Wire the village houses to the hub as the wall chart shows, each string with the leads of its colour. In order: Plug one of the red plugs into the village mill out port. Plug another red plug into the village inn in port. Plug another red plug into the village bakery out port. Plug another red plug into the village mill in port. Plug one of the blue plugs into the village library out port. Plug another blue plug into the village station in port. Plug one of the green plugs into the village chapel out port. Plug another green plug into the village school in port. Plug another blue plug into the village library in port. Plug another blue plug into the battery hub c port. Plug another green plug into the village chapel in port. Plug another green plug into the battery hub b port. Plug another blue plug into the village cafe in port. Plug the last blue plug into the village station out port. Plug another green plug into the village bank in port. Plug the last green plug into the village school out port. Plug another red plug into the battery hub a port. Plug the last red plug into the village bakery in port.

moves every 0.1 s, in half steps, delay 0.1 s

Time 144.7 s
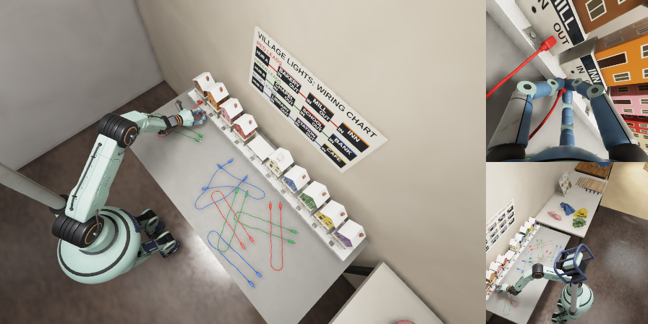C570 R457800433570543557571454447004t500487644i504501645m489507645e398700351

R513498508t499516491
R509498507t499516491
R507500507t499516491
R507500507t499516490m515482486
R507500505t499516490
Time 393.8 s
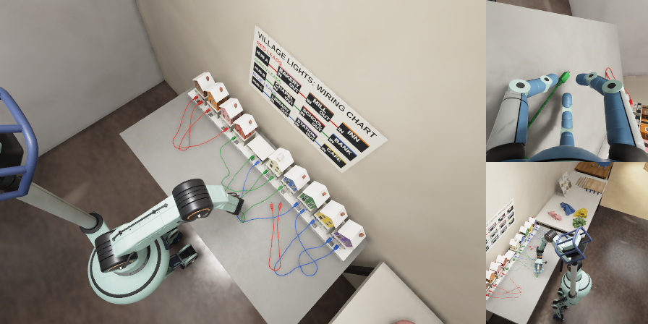C570 R457805324430560539516460590033t500476646i521513646m479512647e470685287

R477526519m501499500
R483520508t500504499i495497498m505497498
R489514505t500503500i496498500m503498500
R496514503i497498499m503497499
R498512502t500501500i494496498m505496498
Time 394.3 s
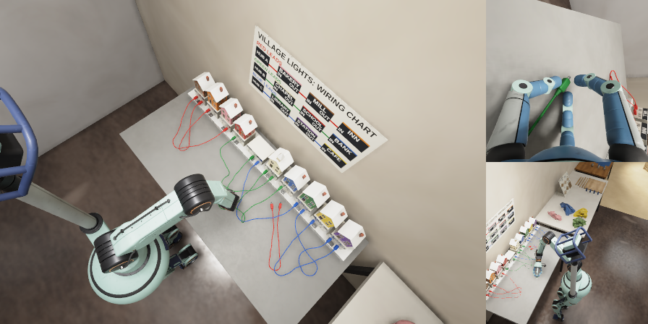C570 R453810328430560539515460590023t500483644i518511646m484511645e470690292

R500512502t500503499i490494496m508493496
R500512504
R501510504t500501501
Rm504494498
R502502502
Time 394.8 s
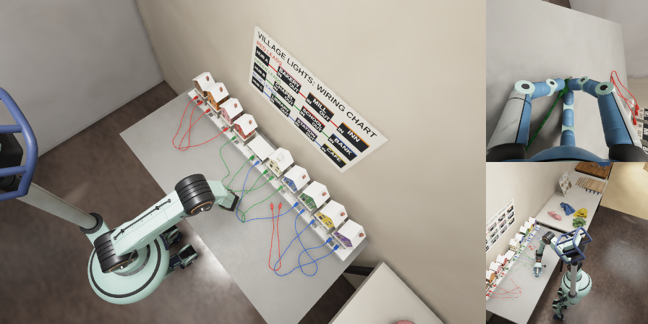C570 R452811328430560538516460590009t500488642i509505642m489510644e470690292

R501494504t500500501i499499499m505493497
R500484502
R498474500i500500501m504495498
R500468498t500501500i503502503m499498501
R500468500i504503503m497498501
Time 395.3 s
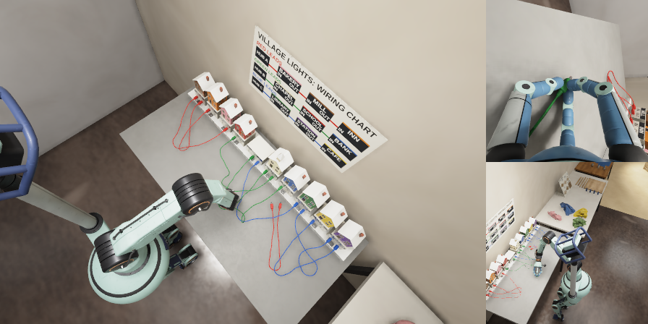C570 R453807328430560539515460590009t500485644i508505642m490508644e469687292

R500474500i503502502m498498501
R500484500t500502500m501498500
R500492500m502498499
Rm503498499
Ri499499500
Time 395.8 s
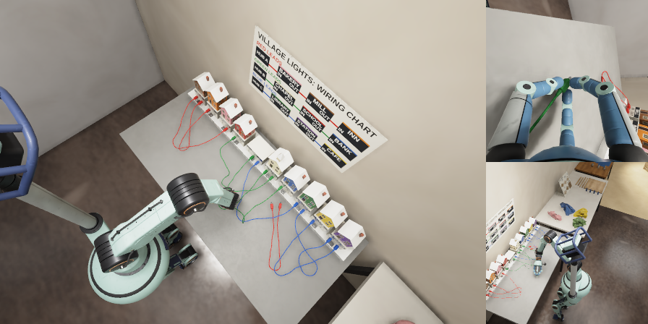C570 R452802328430560539515460590013t500485645i511507645m487508646e466683290

Rt500502499m503498499
R502498500t500504499i498498499m504497498
R505490505498506502500t500507497i494497497m508494496
R507482509498514504500t500509496i492496495m510493494
R512468514498524504500i493496496m510492494
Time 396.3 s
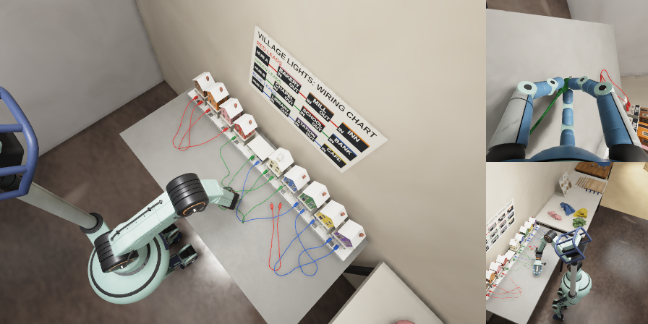C570 R453800329431560540519461590008t500486645i508504643m489509645e466682290

R518458516497530506500
R518452518497534508500t500510495i495497498m511489493
R519450523497536510500t500513493i493496496m514487490
R519448523497536510500t500514493m515487489
R519450523497536510500i493496495m515486489
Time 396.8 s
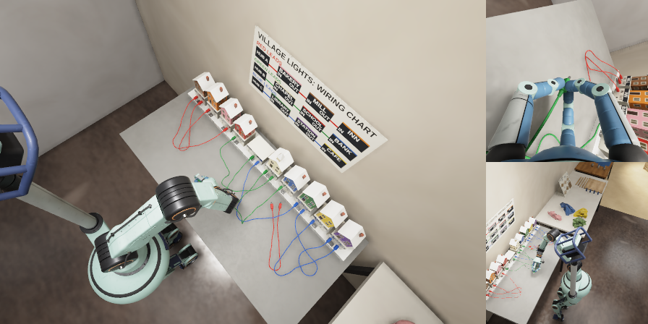C570 R458788335442558558547466581005t500488645i504503641m490509645e461674285

R520450521499536508500
R520450521499536508500
R521452523499536510500
R523456527501536510500i494496497m515485489
R527468529501534508500
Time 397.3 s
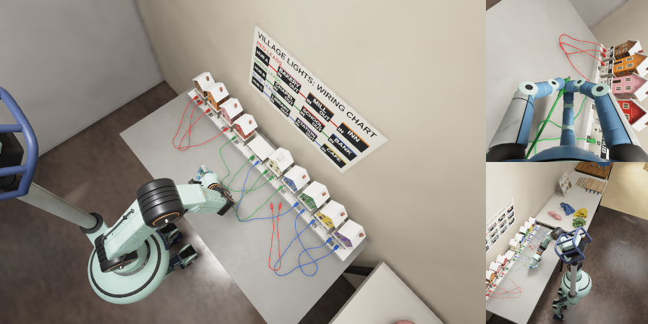C570 R465775341460555573574473561004t500488645i504503641m490509645e452664281

R530480534501536508500
R536492539503536508500
R537498543503536508500t500515491i494496495m516484487
R537500543503536510500t500517490i492494494m519482485
R537500543503536508500t500519488i490493492m521481482
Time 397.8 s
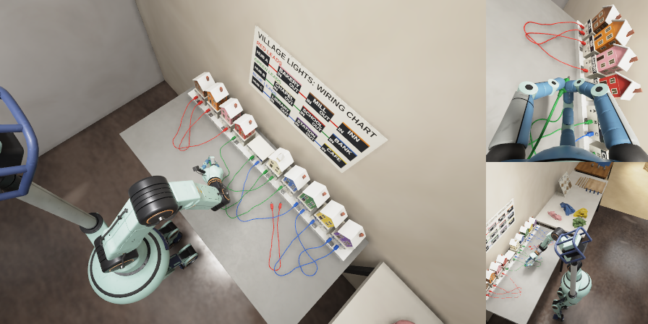C570 R474771352482552584592480533004t500488645i504502641m490509645e448661281

R537504543505538507500t500520488i489493492m522480481
R535508541505538507500
R532520536505536507500
R528532534505536507500
R525542529505538507500
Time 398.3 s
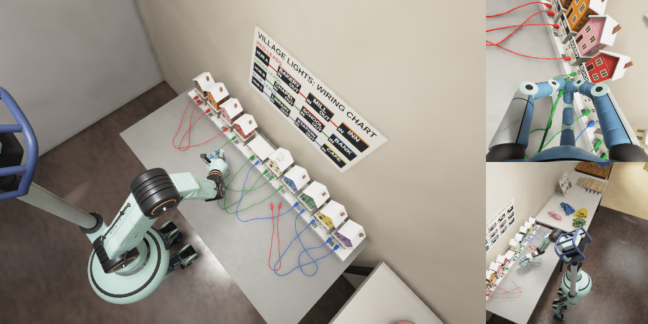C570 R484774363507548588599487499003t500488644i503502641m490509645e448664287

R521548527507538505500
R519550527507536505500
R521552527507536505500
R521552527507536505500t500520487i490493493m521479480
R521552527508538503500
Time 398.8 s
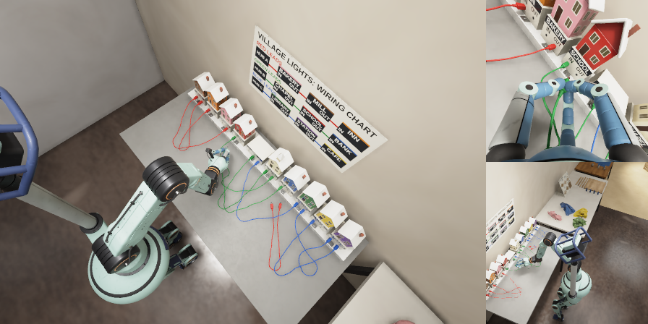C570 R491787371534544584594494466003t500488644i503502641m490509645e451674300

R521550527508536503500
R521548527506534503500t500518490i485491488m524483482
R527538529504526500500
R528528532504518500500
R525516525
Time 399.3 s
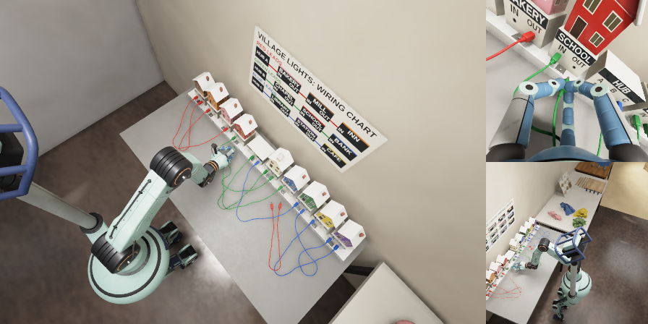C570 R499798378555540573580499440003t500488645i503502641m490509646e451687313

R518506516
R511502507t500517491i487492490m522484484
R503502504t500513494i492495494m517487488
hold
R500500502i491494494
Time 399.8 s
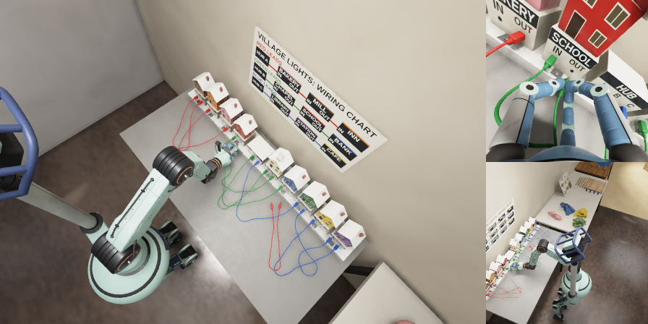C570 R502800381557540572579500438003t500488645i503502642m490509646e452691315

Rt500514493m518486488
hold
hold
hold
R505500505500502498500
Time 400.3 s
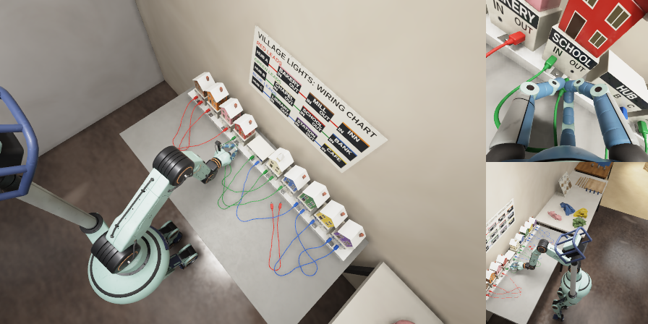C570 R502800381557540572579500439003t500488646i503502642m491509646e452691316

R511498507
R511498509498502500500
R509498507
R507500507
R507502505
